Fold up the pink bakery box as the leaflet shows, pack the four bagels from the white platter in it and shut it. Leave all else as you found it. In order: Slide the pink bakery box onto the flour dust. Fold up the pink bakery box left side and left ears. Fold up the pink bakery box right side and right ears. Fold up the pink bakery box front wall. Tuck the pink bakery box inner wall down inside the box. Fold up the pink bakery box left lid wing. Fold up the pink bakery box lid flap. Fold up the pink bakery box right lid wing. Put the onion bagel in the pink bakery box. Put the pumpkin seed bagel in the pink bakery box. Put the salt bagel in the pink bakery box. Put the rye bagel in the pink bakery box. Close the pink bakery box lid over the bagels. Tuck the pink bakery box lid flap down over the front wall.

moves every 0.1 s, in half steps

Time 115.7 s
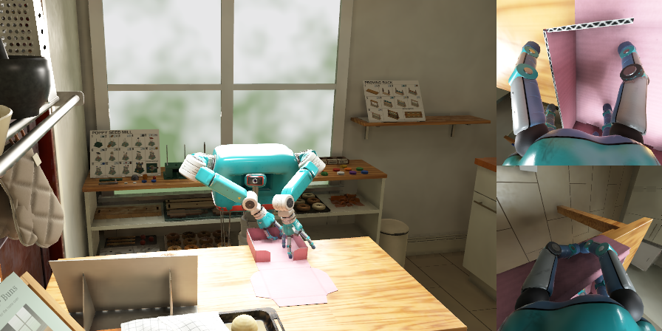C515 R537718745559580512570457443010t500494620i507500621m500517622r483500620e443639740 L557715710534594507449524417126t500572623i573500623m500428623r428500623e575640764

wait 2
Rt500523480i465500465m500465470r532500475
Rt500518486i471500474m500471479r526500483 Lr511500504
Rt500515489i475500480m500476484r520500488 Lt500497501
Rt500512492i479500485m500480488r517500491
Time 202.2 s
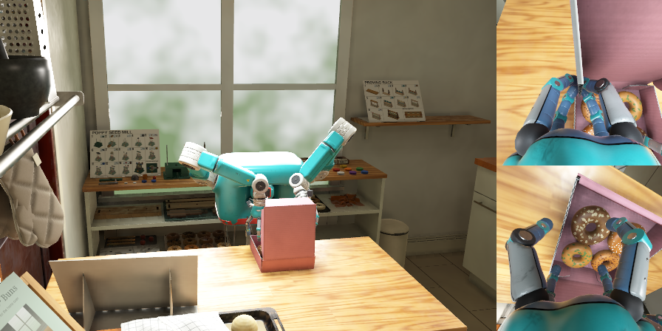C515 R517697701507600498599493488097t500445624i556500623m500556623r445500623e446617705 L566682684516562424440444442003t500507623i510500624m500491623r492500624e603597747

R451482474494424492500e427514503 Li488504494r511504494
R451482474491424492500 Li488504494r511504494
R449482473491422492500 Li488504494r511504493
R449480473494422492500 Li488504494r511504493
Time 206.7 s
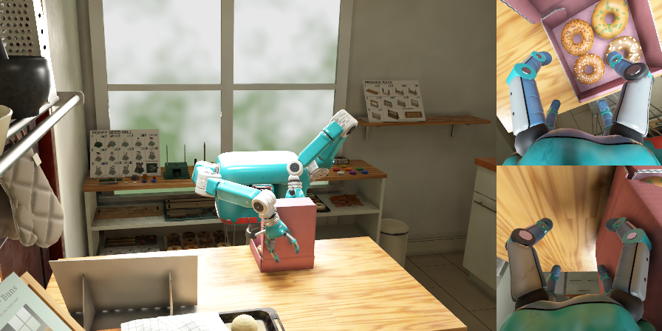C515 R539694654537593508550473582098t500444624i555500623m500556623r444500623e464642697 L553685715500592460414479453102t500558623i557500623m500443624r443500623e605589756

L459504563558548490500
L459508563550552489500
L456520560536562490500
L456532554521570492500
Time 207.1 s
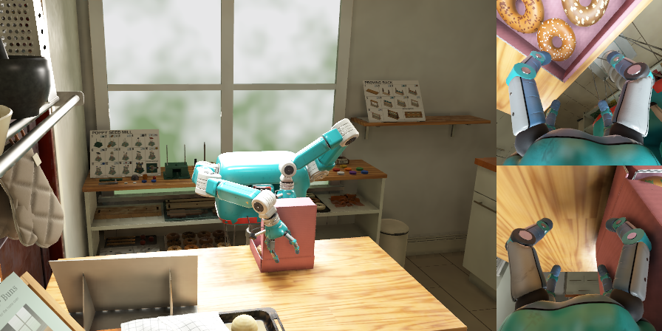C515 R539694654537593508550473582098t500444624i555500623m500556623r444500623e464642697 L544688728499600494401499487102t500557623i558500623m500442624r442500623e605597746

Ri501500501 L456540549507574493500
L457544544498574496500e443518470
L455546546497574497500
L464538540497564497500
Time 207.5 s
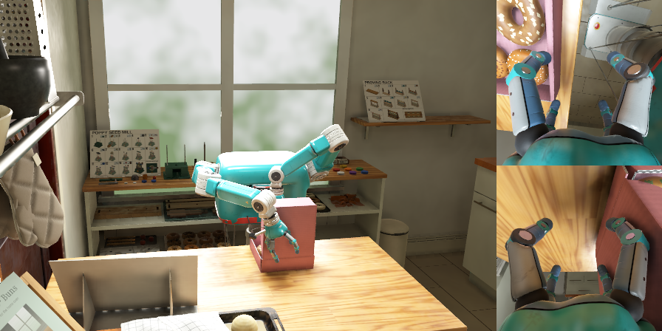C515 R539694654537593508550473582098t500444624i556500624m500556623r444500623e464642697 L534699740501600496412503547102t500557623i558500623m500442624r442500623e594602739

Ri501500499 L478520524499536499500
L493504507499510501500
Ri501500499
hold
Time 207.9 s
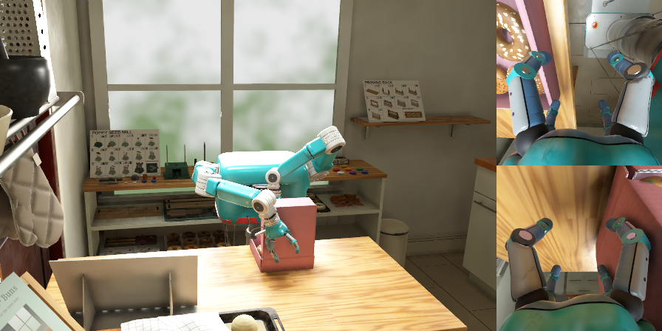C515 R539694654537593508550473582098t500444624i555500623m500556623r444500623e464642697 L532701741501600495417503555102t500557623i558500623m500442624r442500623e590604737

hold
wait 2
R499496504
hold
hold
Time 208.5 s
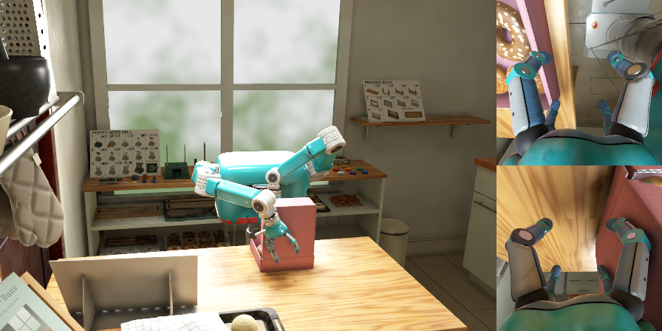C515 R539694654537593508550473582098t500444624i555500623m500556623r444500623e464642697 L532701741501600495417503555102t500557623i558500623m500442624r442500623e590604737

L498516496497500497500
L498534490494498497500
L497540489493498499500
L497536489493498499500
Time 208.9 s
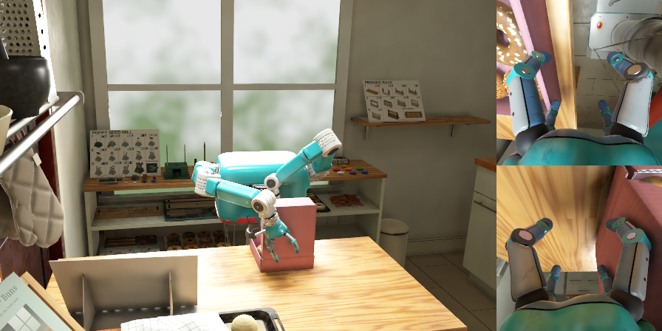C515 R539694654537593508550473582098t500444624i555500623m500556623r444500623e464642697 L532708739502600492416506554102t500557623i558500623m500442624r442500623e586607735

L499520486
L504506484497500500500
R500496508499498504500 L504498487
R504496517498498511500i502500499 L501498496
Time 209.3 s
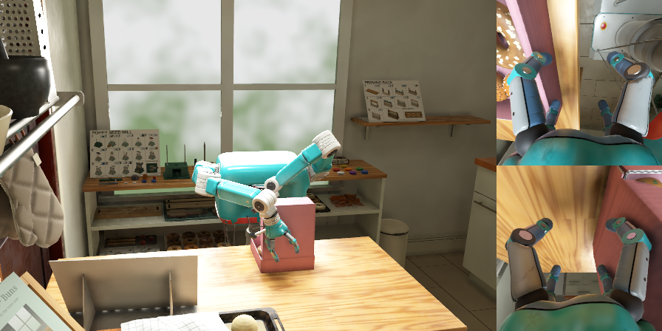C515 R539694655535594507550475583098t500444624i555500623m500556623r444500623e464642697 L532710736502599490416507554102t500557623i556500623m500442624r442500623e585608734

R508496529494498524500 Li502500500
R512498541492500536500 Li503500500
R515500543492500541500
R512502541492500541500i503500500e568476527 Li504500499
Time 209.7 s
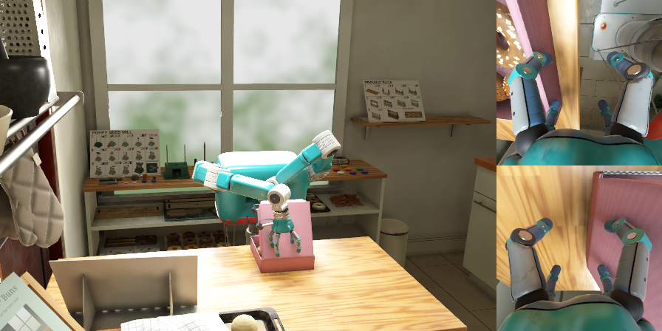C515 R541694662509600502553493584098t500444624i553500623m500556623r444500623e473637700 L532710736502599490416507554102t500557623i556500624m500442624r442500623e585608734

R505500539494502527500
R498496538496502513500i505500500
R491496540i505500500 Li504500499
R491494546m500502499 L499496501
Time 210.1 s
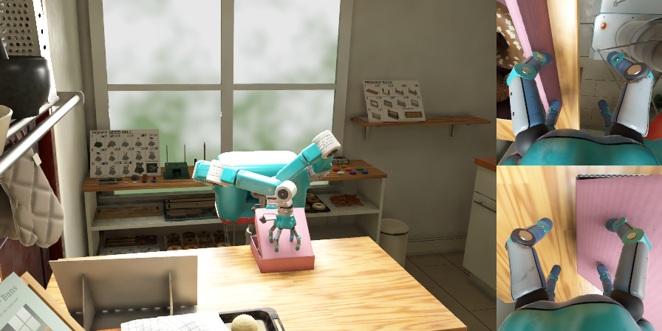C515 R540694670500600500554500584096t500444624i555500623m500554624r444500623e475632702 L532710736502599490416507554102t500557623i556500623m500442624r442500623e585608734

R490494550 L496492516503500500500i505500499
R488496554i504500500e472476501 L493482529e493486510
R489500557e475476501 L491468530504500501500i501500500e502480515
R489502557e477482501 L495454523504500501500i498500501e515478516
